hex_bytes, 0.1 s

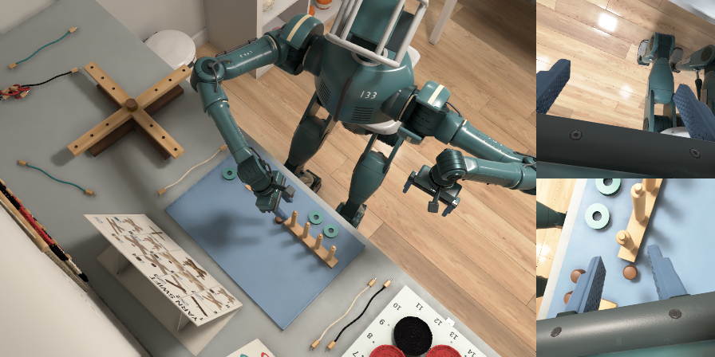R 94 1436 624, 48 87 -13, -26 0 -97, 46. L 472 1340 611, 0 100 1, -82 0 57, 110. Base. Camera 2370, 3 89 45, 100 -3 0

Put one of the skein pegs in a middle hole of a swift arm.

8018078C0800800800B1D800800800800800800000800800800
